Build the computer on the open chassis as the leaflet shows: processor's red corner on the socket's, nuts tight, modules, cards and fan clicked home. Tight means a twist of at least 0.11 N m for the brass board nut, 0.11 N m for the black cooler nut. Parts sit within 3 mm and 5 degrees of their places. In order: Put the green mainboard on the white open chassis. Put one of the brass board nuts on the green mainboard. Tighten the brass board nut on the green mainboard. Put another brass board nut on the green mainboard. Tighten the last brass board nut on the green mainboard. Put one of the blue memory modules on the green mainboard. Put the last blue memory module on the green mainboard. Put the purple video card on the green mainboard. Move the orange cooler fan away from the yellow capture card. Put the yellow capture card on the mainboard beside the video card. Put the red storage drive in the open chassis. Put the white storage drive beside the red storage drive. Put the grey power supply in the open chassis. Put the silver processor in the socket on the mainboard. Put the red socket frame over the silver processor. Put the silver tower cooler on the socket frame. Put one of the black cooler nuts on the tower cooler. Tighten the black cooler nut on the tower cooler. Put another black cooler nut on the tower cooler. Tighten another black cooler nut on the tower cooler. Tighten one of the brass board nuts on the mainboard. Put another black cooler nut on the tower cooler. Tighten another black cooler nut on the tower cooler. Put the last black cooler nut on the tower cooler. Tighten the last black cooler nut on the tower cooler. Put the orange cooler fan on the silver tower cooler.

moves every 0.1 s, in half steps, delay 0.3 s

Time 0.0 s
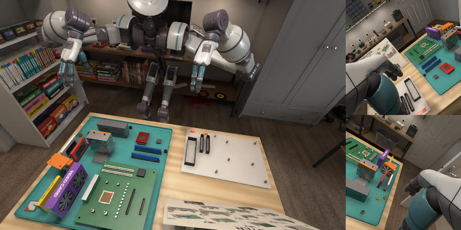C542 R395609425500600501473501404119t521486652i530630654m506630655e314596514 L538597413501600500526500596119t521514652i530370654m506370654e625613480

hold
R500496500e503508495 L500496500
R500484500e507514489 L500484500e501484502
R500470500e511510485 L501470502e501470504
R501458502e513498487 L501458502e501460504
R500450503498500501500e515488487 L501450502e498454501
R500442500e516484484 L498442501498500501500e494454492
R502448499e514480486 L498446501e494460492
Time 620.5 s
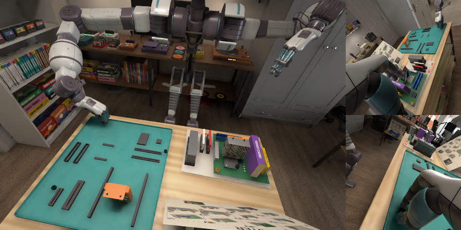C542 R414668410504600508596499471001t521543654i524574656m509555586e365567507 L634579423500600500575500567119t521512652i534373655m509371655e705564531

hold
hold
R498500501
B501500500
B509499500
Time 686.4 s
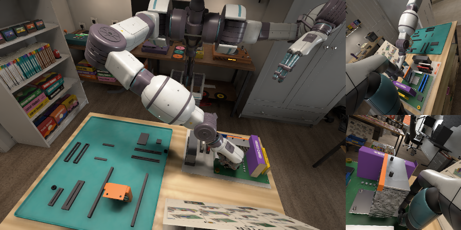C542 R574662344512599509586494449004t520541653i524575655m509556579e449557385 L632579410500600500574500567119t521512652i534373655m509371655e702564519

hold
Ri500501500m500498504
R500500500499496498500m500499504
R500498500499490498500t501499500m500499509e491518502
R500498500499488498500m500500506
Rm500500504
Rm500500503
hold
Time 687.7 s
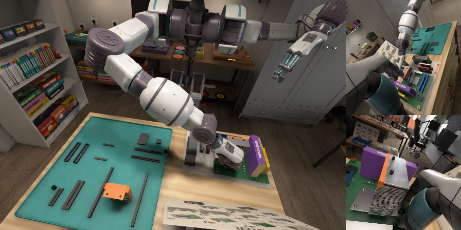C542 R574661344513599509589493455007t521538653i524578655m509554590e447560385 L632579411500600500574500567119t521512652i534373655m509371655e702564519

R500404500i500501500m500500501e486440509
R505400503498498501500e489444509
R516410513498496501500e501456504
R532420523498492501500e514456501
R548442536498488501500e530464496
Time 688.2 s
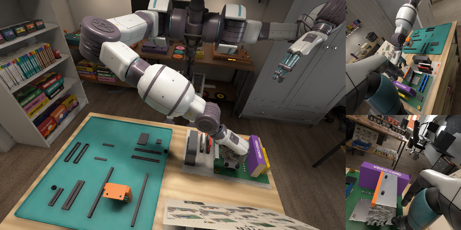C542 R574645344513599509589492455013t521534653i523581655m509554593e444550387 L632579410500600500574500567119t521512652i534373655m509371655e702564519

R564462548496486501500
R576480556494482502500
R584492563494480502500
R585498564494480502500e572490487
R586500566494480502500e579486489
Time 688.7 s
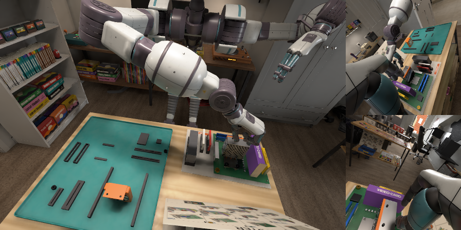C542 R584627352511599507592492463013t521534653i523582655m508554593e449539387 L632579410500600500574500567119t521512652i534373655m509371655e702564519

R586500566494480502500e580492490
R585504567497480503500
R580508561496480501500e568542488
R571522553494482502500e554574486
R556542545497486503500e544604487
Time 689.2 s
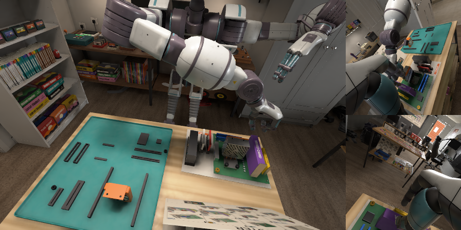C542 R607626369507600503598493481013t521534653i523582655m508554593e470536383 L632579411500600500574500567119t521512652i534373655m509371655e702564519

R543562532498490501500e528630493
R528584521497494500500e516654500
R513596510e502662512
R503598503e495658522
R498586501e493640529
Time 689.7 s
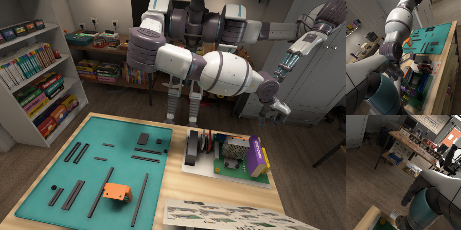C542 R624634383504600501600496496013t521534653i523582655m508554593e484558380 L632579411500600500574500567119t521512652i534373655m509371655e702564519

R498566501e496606527
R500546500e498570520
R500524500e500536513
R500510500
hold
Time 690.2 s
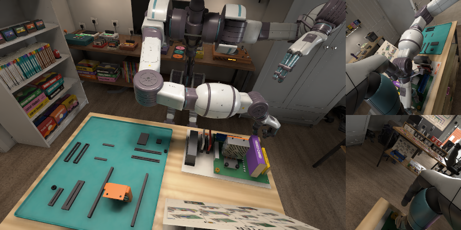C542 R626657384505600501600495497013t521534653i523582655m508554593e484596386 L632579410500600500574500567119t521512652i534373655m509371655e702564519

hold
hold
R500510500e501516507
R500520500e502534512
R500524500e502540514
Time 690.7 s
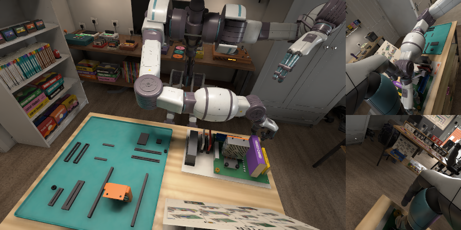C542 R626660384505600500600495497013t521534653i523582655m508554593e484601387 L632579411500600500574500567119t521512652i534373655m509371655e702564519

R500522500e502534514
Re502518509
R501506502
hold
hold
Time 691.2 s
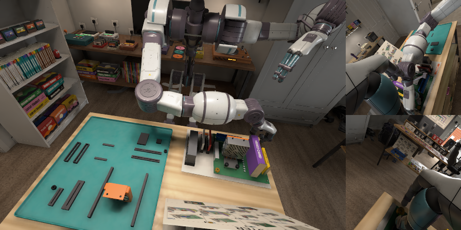C542 R626665384505600500600495497013t521534653i523582655m508554593e484608390 L632579410500600500574500567119t521512652i534373655m509371655e702564519

Rt500501500i500498500
Rt500504500i500495500
hold
Rt500504500i500494500
Rt500504500i501494500
Rt500504500i501494500
Rt500504500i500499499
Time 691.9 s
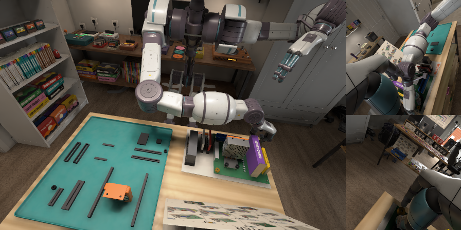C542 R626665384505600500600495497009t521536653i523578655m508554593e484609390 L632579411500600500574500567119t521512652i534373655m509371655e702564519

Rt501502499i501495498
Rt501508498i502490497m500500497
Rt502513496i503484495m500499496
Rt501514496i502483495
Rm500500496
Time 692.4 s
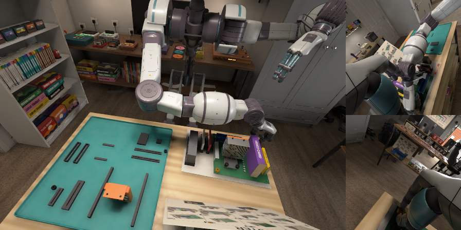C542 R626665384505600500600495497005t521539653i524575655m508554593e484609390 L632579411500600500574500567119t521512652i534373655m509371655e702564519

R498502501500502500500i502484495m500500496
R498502501500508500500m500500496
R498502501500514500500m500500496
R500502500500518500500
R500502500500518500500t503513496m500500496
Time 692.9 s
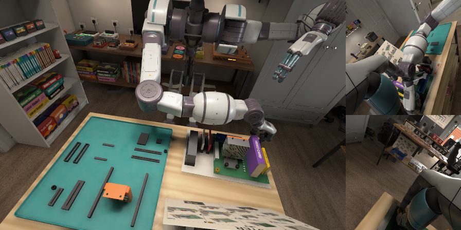C542 R626665384505600500600495496003t521540653i524574655m508554587e484609391 L632579411500600500574500567119t521512652i534373655m509371655e702564519

hold
R500502500500504500500m500500496
hold
hold
R497502500500508500500t505514496m500502499
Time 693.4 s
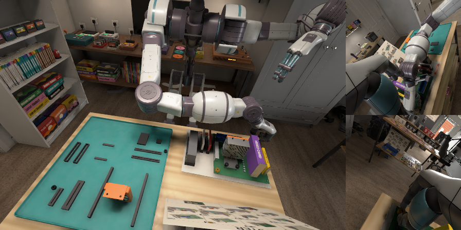C542 R626665384505600499599495484003t519540653i524573655m509554581e484612392 L632579411500600500574500567119t521512652i534373655m509371655e702564519

R499502498500514500500
R500502500500518500500e500506503
R500500500500518500500
hold
R499502498500504500500
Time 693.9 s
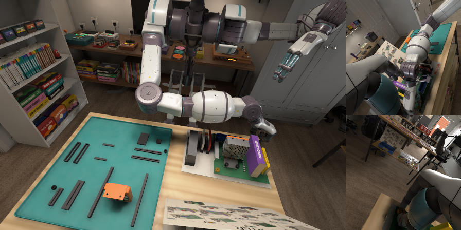C542 R626665384505600499597495477004t519540652i524573655m509556579e484613392 L632579411500600500574500567119t521512652i534373655m509371655e702564519

hold
hold
R499502498500508500500
R499502498500516500500t507514496
R498502501500518500500
